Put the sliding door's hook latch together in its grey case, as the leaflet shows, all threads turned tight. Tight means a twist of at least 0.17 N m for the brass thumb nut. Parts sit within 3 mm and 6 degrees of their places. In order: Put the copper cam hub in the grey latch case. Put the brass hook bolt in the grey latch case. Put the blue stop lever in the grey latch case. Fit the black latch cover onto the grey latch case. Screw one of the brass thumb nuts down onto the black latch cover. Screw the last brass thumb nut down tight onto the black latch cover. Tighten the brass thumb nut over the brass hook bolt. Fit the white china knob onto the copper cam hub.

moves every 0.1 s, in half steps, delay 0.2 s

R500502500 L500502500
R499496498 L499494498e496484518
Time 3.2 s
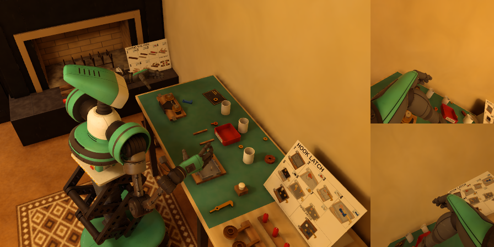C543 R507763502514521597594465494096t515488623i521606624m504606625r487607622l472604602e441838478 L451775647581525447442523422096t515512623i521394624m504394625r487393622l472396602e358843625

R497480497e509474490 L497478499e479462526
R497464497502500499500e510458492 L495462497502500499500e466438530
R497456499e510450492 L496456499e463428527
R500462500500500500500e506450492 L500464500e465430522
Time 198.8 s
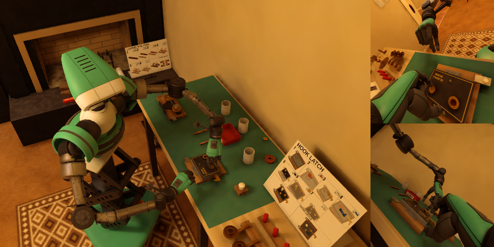C543 R499826510548568555545427552020t515522624i515571625m506543574r490540566l479540559e388805443 L527826540503599515505485599028t515482624i516421625m507457572r490460563l479461557e482773625

L505506484487412494500i499505500e491480530
L502508482486412496500t500498500i500505500e495486516
L502506482486412496500i500501500
L503508484488418496500t501494499i501505499m500500499r500500499l500500499
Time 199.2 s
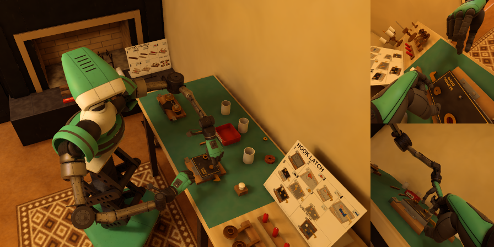C543 R499826510548568555545427552020t515522624i515571625m506543574r490540566l479540559e388806443 L528827538500600508454493589025t515480625i515424625m506457574r490460566l479461559e480771630

L502510489492446496500t501500500i500502500m500499500r500501500l501500500
L501514496497476497500t500497500i500503500r500500499
L500516500t499503500i499499500r500500501l500500501
L500516500500500500500i499500500
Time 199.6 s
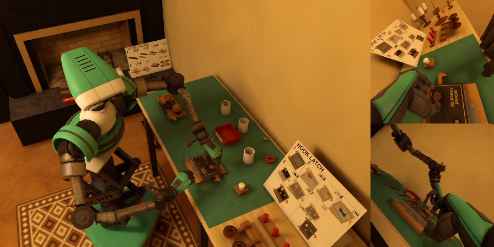C543 R499826510548568555545427552020t515522624i515571625m506543574r490540566l479540559e388805443 L528829535500600500419500559021t516478624i516427625m506456574r490460566l479461559e480772629

L500512500t500502500
hold
hold
hold
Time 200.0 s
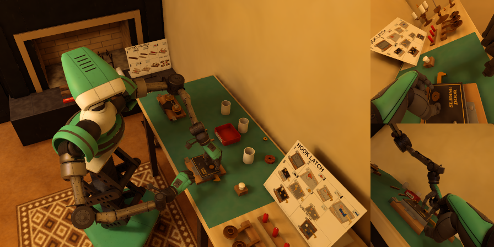C543 R499826510548568555545427552020t515522624i515571625m506543574r490540566l479540559e388805443 L528831535500600500419500559023t515479624i515427625m506456574r490460567l478461560e480773629

hold
hold
L498502501
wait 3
L499504498t500495500i500504500
L499504496500502500500
Li500504500
L499502498500504500500t500496500i500504500
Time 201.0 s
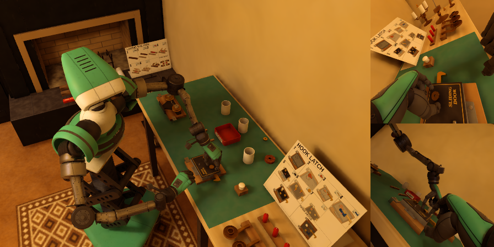C543 R499826510548568555545427552020t515522624i515571625m506543574r490540566l479540559e388805443 L528831534500600500419500559018t515476624i515429625m506456574r490460567l478461560e480773629

Li500504500
L500502500500504500500t500497500i500504500
L500500500500514500500t500501500i500505500
L500500500498528501500
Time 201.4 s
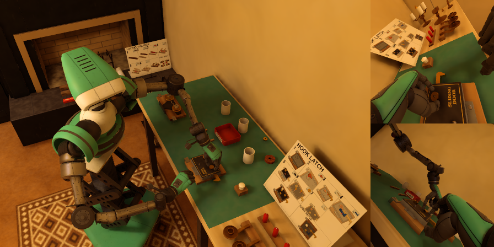C543 R499826510548568555545427552020t515522624i515571625m506543574r490540566l479540559e388805443 L528831534500600500421500561014t515473624i515433625m506456574r490460567l478461560e480773629

L500502500498534501500t500502500i500505500
L500502500500534500500i500505500
L499502498500534500500t500494499i500506499r500500499l501500499e501490502
L500502500500534500500t502480494i503518493m500500497r500500497l501500498
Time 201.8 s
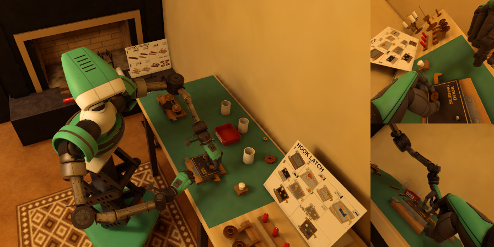C543 R499826510548568555545427552020t515522624i515571625m506543574r490540566l479540559e388805443 L528831534500600500435500576014t515475624i515437626m506456574r490460567l478461560e480773630

L498502501500536500500t503468488i506529486l501500497
L498502501500536500500t504465486i507533483m500500497r500500497
L500506500500534500500t502468487m500500497r500500497l501500497
L500508500500534500500t502471487m500500497r500500497
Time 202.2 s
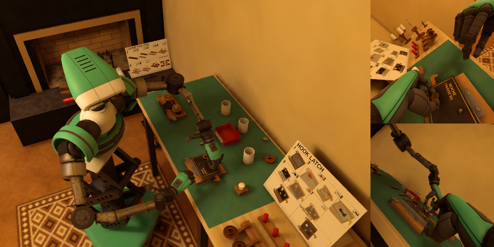C543 R499826510548568555545427552020t515522624i515571625m506543574r490540566l479540559e388805443 L528830534500600500453500588002t517467623i516443624m506456572r490460564l479461558e480772630

L498510501500536500500m500500497r500500497l501500498
L498510501500536500500m500500497r500500497l500500498
L498510501500536500500
L496510499500536500500m500500497r500499497l500500498e505500484
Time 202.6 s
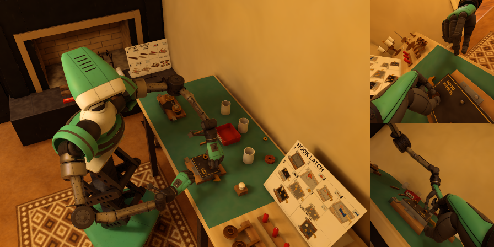C543 R499826510548568555545427552020t515522624i515571625m506543574r490540566l479540559e388805443 L528830534501600500478500597001t522466623i516443624m506456568r490460560l479461555e480775628

L496510499501536502500
L496510499501536502500m500500497l500499498
L496510499500536500500
L496510499502536499500m500499497r499499499l500499499
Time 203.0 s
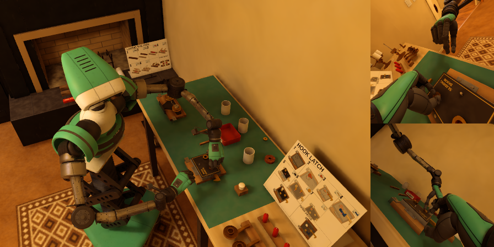C543 R499826510548568555545427552020t515522624i515571625m506543574r490540566l479540559e388805443 L528830534500600499501501600001t524465623i516444624m506455565r490459558l479461552e481776624

L496510499502536499500
L496510501503538501500
L496508501501538502500t495472487r500499499l500499499
L494508502501538502500
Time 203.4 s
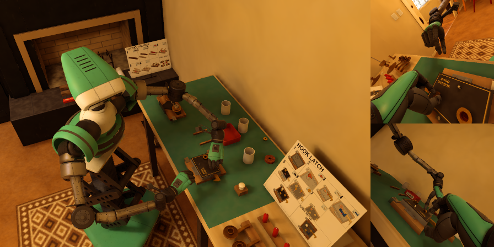C543 R499826510548568555545427552020t515522624i515571625m506543574r490540566l479540559e388805443 L528830534501600499525500597001t526465623i516444624m506454562r490459557l478460551e482778619

L494508502502536499500
L494508502503538501500
L494508502503538501500
L493508504503536501500
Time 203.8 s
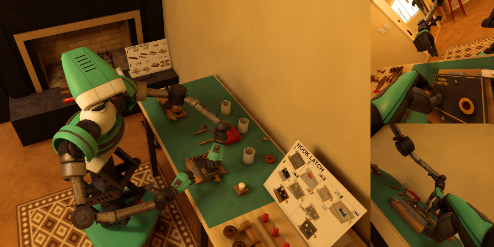C543 R499826510548568555545427552020t515522624i515571625m506543574r490540566l479540559e388805443 L529830533501600499547501588000t529465622i516444624m506454562r490458556l478459551e483778611

L493508504503524501500
hold
hold
hold
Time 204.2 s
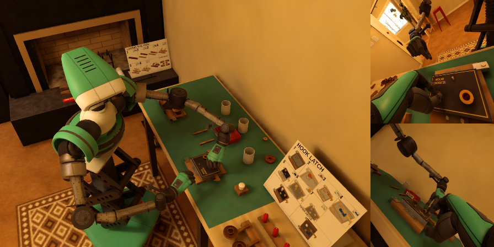C543 R499826509548568555545427552020t515522624i515571625m506543574r490540566l479540559e388805443 L529830533500600498560501580000t531464622i516444624m506454562r490458556l478459551e484778605

Lt492477490i505524488m500501501r500499500l500500501
L494506506t490491497i502509496m500500502r500501504
Lt488508502i500491501m500503507r500502508l501502505
L494504506t487515502i499484501m500501510r500502508l501502508
Lt488517502i498482502r500501503
L500504500t490515501i499488501r500500502
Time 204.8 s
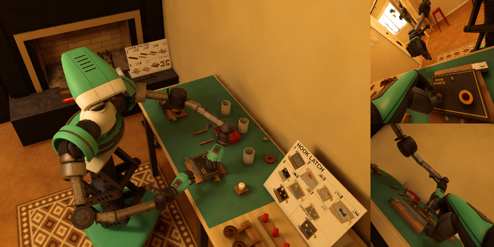C543 R499826510548568555545427552020t515522624i515571625m506543574r490540566l479540559e388805443 L528830534500600499561501579002t524466623i516442624m506457567r490460561l478460554e484778606

L502500499502500499500t496504500i500497500m500500502r500500502
L500498500t499499500i500501500
Lm500500501
hold
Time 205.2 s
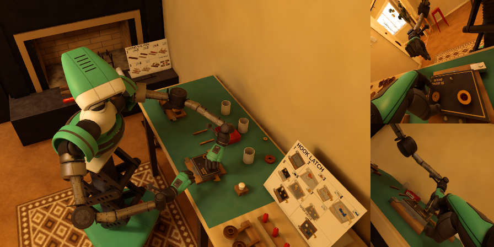C543 R499826510548568555545427552020t515522624i515571625m506543574r490540566l479540559e388805443 L528830534500600500561500579025t513482624i515427625m506456573r490460565l479461559e484778605

Lt501499500
hold
hold
L500480500e504478505
L500456500499498498500e505468515
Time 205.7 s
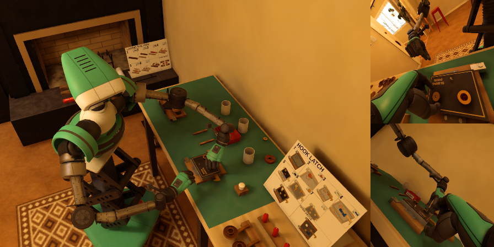C543 R499826510548568555545427552020t515522624i515571625m506543574r490540566l479540559e388805443 L528830534500600500561500579022t515479624i515427625m506456574r490460566l479461559e484778606

L500424500493492492500e504460543
L497408505486484484500
L496398518477476474500
L494404534467472465500
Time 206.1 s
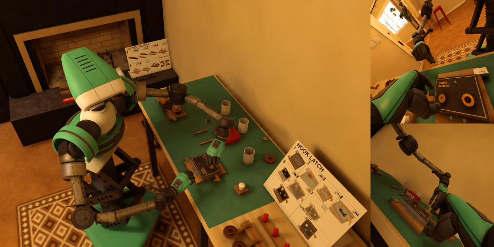C543 R499826509548568555545427552020t515522624i515571625m506543574r490540566l479540559e388806443 L528816534506600496557500582022t515479624i515427625m506456574r490460566l479461559e484772613

L495420554459472461500
L493436568457472460500
L493452580453472461500e412496641
L496464588452472463500e397492632
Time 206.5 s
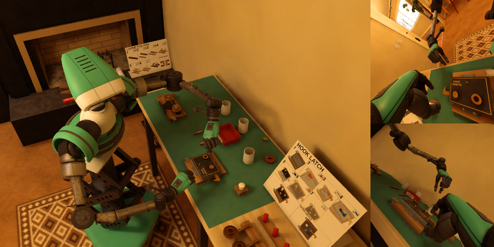C543 R499826510548568555545427552020t515522624i515571625m506543574r490540566l479540559e388806443 L528799543534591475540509591022t515479624i515427625m506456574r490460566l479461559e475771641

L498478600451474472500e388488614
L500486608453474480500
L506492618460472493500
L508496618470474504500
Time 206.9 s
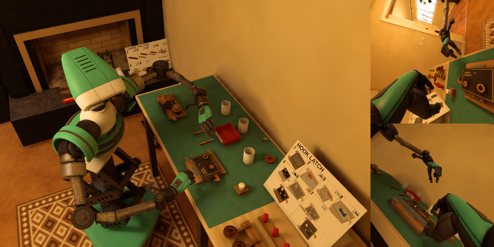C543 R499826510548568555545427552020t515522624i515571625m506543574r490540566l479540559e388806443 L528791561558569457527533590022t515479624i515427625m506456574r490460566l479461559e453768665

L507504595480480509500
L505512564488488508500
L503518547492492507500
L505518545493494504500
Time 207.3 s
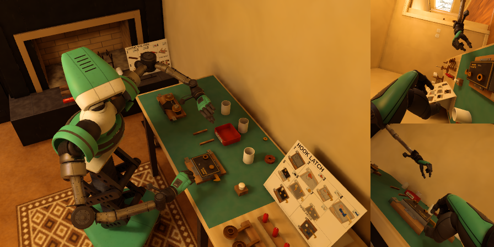C543 R499826510548568555545427552020t515522624i515571625m506543574r490540566l479540559e388806443 L529791580562564455513548587022t515479624i515427625m506456574r490460566l479461559e439762673

L502518544493492504500
L499528534492494507500
L498542526492494507500
L500534513
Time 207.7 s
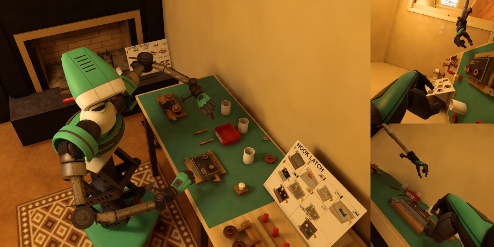C543 R499826510548568555545427552020t515522624i515571625m506543574r490540566l479540559e388806443 L530794588563564456508551586022t515479624i515427625m506456574r490460566l479461559e435764674

L501518504
hold
hold
hold
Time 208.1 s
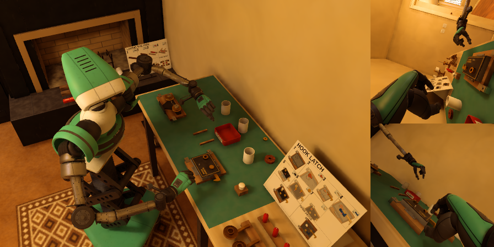C543 R499826510548568555545427552020t515522624i515571625m506543574r490540566l479540559e388806443 L530799591562564455506554584022t515479624i515427625m506456574r490460566l479461559e433769675

hold
hold
L501504497
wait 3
B500503496
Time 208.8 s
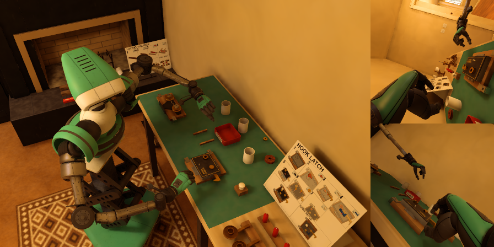C543 R499826510548568555545427552020t515522624i515571625m506543574r490540566l479540559e388806443 L530799590562564455505554584022t515479624i515427625m506456574r490460566l479461559e433769675

B502513484
B504527465
B507540448
B508549437
B509552434
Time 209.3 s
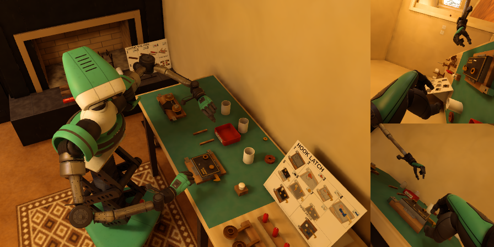C543 R498826507552568552548427548020t515522624i515571625m506543574r490540566l479540559e383806450 L535798586559564452511553584022t515479624i515427625m506456574r490460566l479461559e447769678

B509548438
B507538450
B504524468
B501509486
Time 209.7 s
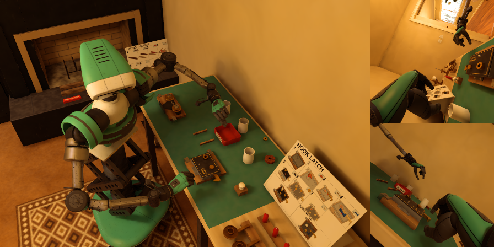C543 R500826506560569542556427540020t515522624i515571625m506543574r490540566l479540559e376806468 L549799577550564441525554580022t515479624i515427625m506456574r490460566l479461559e477769681

hold
hold
hold
hold
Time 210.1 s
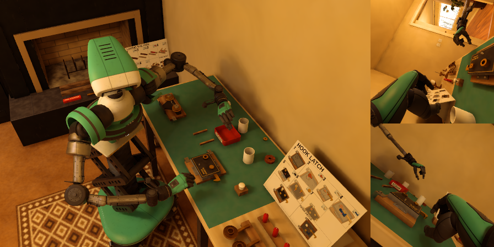C543 R499826504561568540557427537020t515522624i515571625m506543574r490540566l479540559e374805470 L551799573547564440528554580022t515479624i515427625m506456574r490460566l479461559e481769681

hold
hold
hold
L514482504497496503500t500501500i500499500
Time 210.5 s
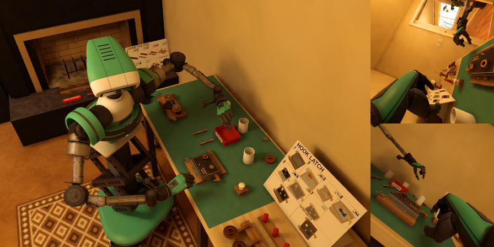C543 R499826504561568540557427537020t515522624i515571625m506543574r490540566l479540559e374806470 L552799573547564440528554580022t515479624i515427625m506456574r490460566l479461559e481769681

L531458511492490509500t500503500i500497500
L553434518485480518500
L569422523481472525500t500502500
L585424526476468529500
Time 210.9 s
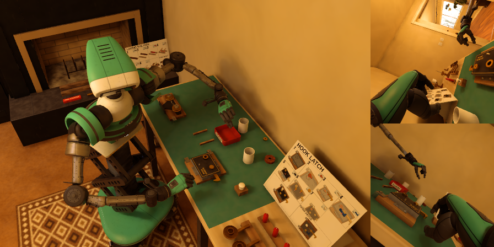C543 R499826504561568540557427537020t515522624i515571625m506543574r490540566l479540559e374806470 L554795574547564440524556579024t515480624i515426625m506456574r490460566l479461559e482769681

L594438529475464532500
L602462533476460535500
L602480533478458541500
L597504531485458543500
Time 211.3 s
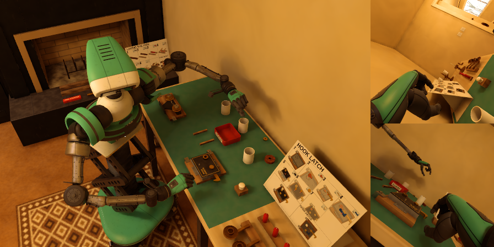C543 R499826504561568540557427537020t515522624i515571625m506543574r490540566l479540559e374806470 L572778580547565440491571570026t515482624i515424625m506456574r490460566l479461559e486766678

L589520527493460542500
L575536521501462542500
L561548518506464542500
L551560514510462541500
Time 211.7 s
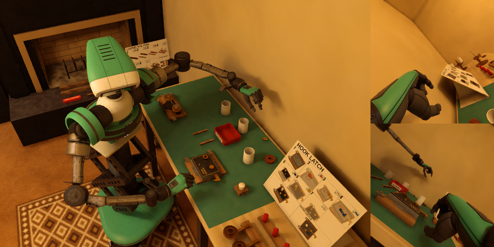C543 R499826504561568540557427537020t515522624i515571625m506543574r490540566l479540559e374805470 L591779586542573446452568555026t515482624i515424625m506456574r490460566l479461559e492764672

L546574512515458544500
L543584509520452546500
L536592507524448547500e542480444
L532596506527446542500
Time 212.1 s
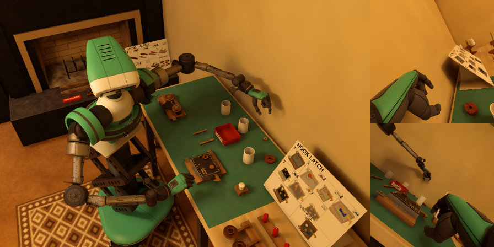C543 R499826504561568540557427537020t515522624i515571625m506543574r490540566l479540559e374805470 L600791589529587461421545542026t515482624i515424625m506456574r490460566l479461559e499763664

L527600506529448537500
L525608504530450534500
L525614504529452528500
L525612504524456521500
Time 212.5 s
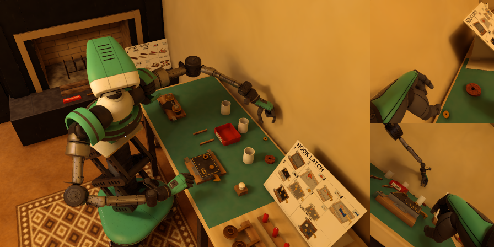C543 R499826504561568540557427537020t515522624i515571625m506543574r490540566l479540559e374806470 L606808591514597481403518518026t515482624i515424625m506456574r490460566l479461559e506761654

L518594504517468513500
L512568504511480507500
L506536504
L501514502502496499500
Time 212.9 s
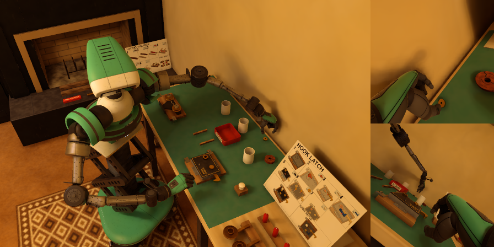C543 R499826504561568540557427537020t515522624i515571625m506543574r490540566l479540559e374806470 L610830592500600498401500489026t515482624i515424625m506456574r490460566l479461559e514767632

hold
hold
hold
L500504500
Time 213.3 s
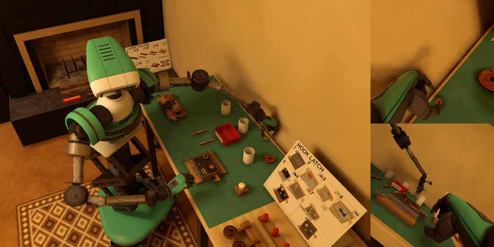C543 R499826504561568540557427537020t515522624i515571625m506543574r490540566l479540559e374806470 L611833592500600500401500486026t515482624i515424625m506456574r490460566l479461559e514768631

L499506503e499484503
L495508504e498486507
L493508504
L492510507
L494508506
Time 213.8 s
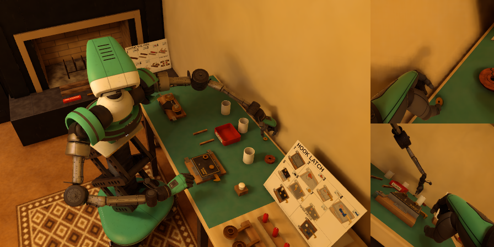C543 R499826504561568540557427537020t515522624i515571625m506543574r490540566l479540559e374805470 L610834593500600500401500486026t515482624i515424625m506456574r490460566l479461559e514767632

L495508504
L496510501
L499514503
L501514502
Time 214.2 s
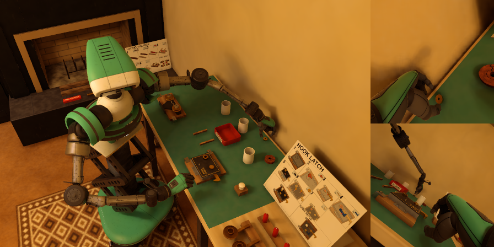C543 R499826504561568540557427537020t515522624i515571625m506543574r490540566l479540559e374805470 L609835594500600500401500486026t515482624i515424625m506456574r490460566l479461559e513767633

L500514500
L499514498
L500514500
L500514500
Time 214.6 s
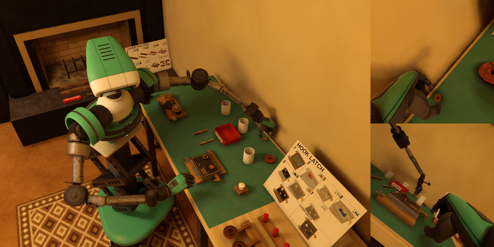C543 R499826504561568540557427537020t515522624i515571625m506543574r490540566l479540559e374805470 L609838594500600500401500486026t515482624i515424625m506456574r490460566l479461559e513768633

L500514500
L500514500
L500514500
L500514500
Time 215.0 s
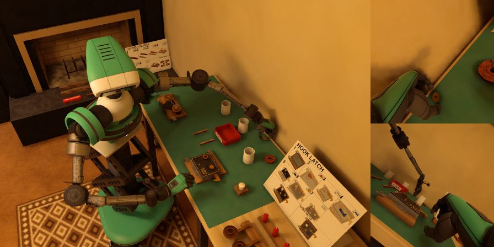C543 R499826504561568540557427537020t515522624i515571625m506543574r490540566l479540559e374805470 L609840594500600500401500486026t515482624i515424625m506456574r490460566l479461559e514769632

L502512499
L502512499
L500502500
hold
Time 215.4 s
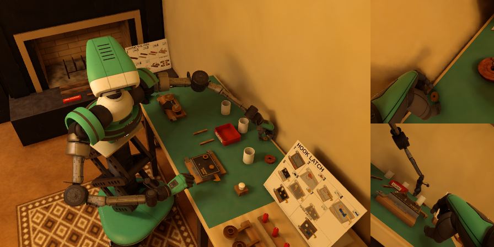C543 R499826504561568540557427537020t515522624i515571625m506543574r490540566l479540559e374805470 L609842594500600500401500486026t515482624i515425625m506456574r490460566l479461559e514770632

hold
hold
hold
hold
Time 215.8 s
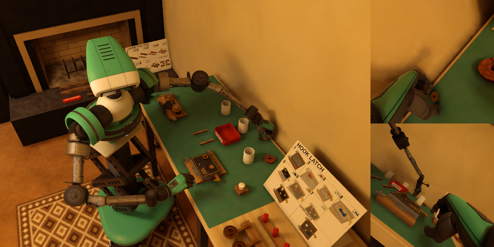C543 R499826504561568540557427537020t515522624i515571625m506543574r490540566l479540559e374805470 L609842594500600500401500486026t515482624i515424625m506456574r490460566l479461559e514770632

Lt500496500i500503500
L501502502t500495500i500505500
Lt500495500
Lt500496500i500505500
Lt500496500i500505500
Lt500496500i500505500
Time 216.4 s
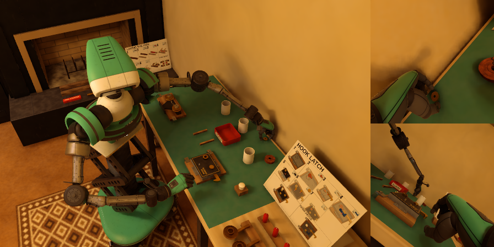C543 R499826504561568540557427537020t515522624i515571625m506543574r490540566l479540559e374805470 L609842594500600500401500486020t515477624i515428625m506456574r490460566l479461559e513770632

L500502500t500496500i500505500
Lt500496500i500505500
Lt500496500i500505500
Lt500500499i500501500
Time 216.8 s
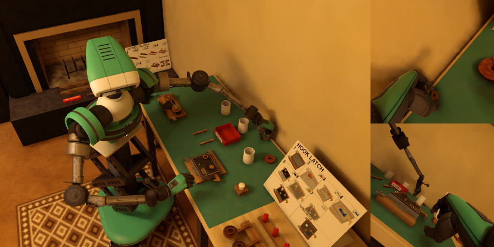C543 R499826504561568540557427537020t515522624i515571625m506543574r490540566l479540559e374805470 L609841594500600500401500486013t515473624i515434626m506456574r490460566l479461559e513770632

Lt500496499i500505499
Lt501491498i501509497m500500497r500500497l500500498
Lt501488497i502512496l501500497
L500500500m500500497r500500497
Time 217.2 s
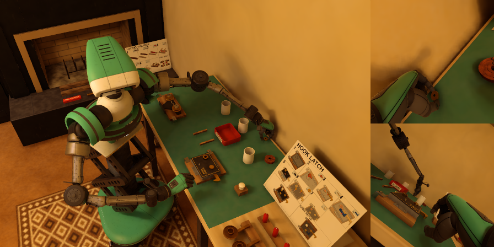C543 R499826504561568540557427537020t515522624i515571625m506543574r490540566l479540559e374805470 L609841594500600500401500486011t515472624i515435626m506456574r490460566l479461559e513770632

L500484500t501491498i501507498m500500497r500500497l501499497
L499462498t500495499i500504499m500500497r500500497
L494434496500504500500m500500497l500500498
L480418490502508499500m500500497r500499498l500499498
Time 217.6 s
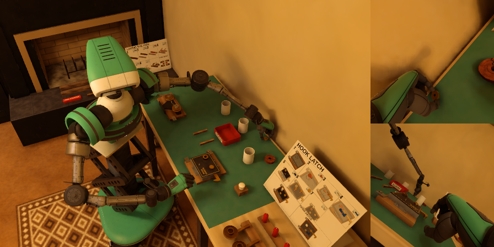C543 R499826504561568540557427537020t515522624i515571625m506543574r490540566l479540559e374805470 L609838594500600500401500486010t515471624i515436625m506456569r490460561l479460555e513769633

L448422471500510500500t501494499i501506499
L416444452501512502500e481464557
L395470440501516502500t501493498i501507498r499499499e480472553
L390488438501518502500t500492498i501508498m500500499l500500499e481480544
